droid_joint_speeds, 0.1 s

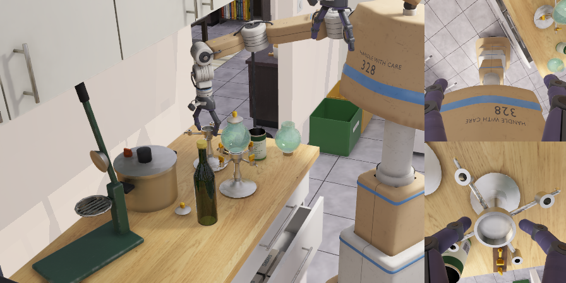R joints 75 51 -88 36 -77 3 150, 400 -576 156, 0 0 -100, 26 -97 0, 64, tips 0 -41 146, 0 40 146. L joints 165 -18 -130 67 -5 89 -43, 282 -43 606, 0 0 -100, 0 -100 0, 126, tips 0 75 146, 0 -74 147. Torso joints 756. Base. Camera 1338 1062 1082, -45 -77 -46, -85 53 -6

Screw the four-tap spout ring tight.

[0.00, 0.03, 0.01, 0.04, -0.01, -0.01, 0.01, 0.48, 0.000, 0.000, 0.000, 0.000, 0.000, 0.000, -0.01, 0.00, -0.01, -0.01, 0.00, 0.00, 0.00, 0.00, 0.000, 0.000, 0.000, 0.000, 0.000, 0.000, 0.000, 0.000, 0.000, 0.00]
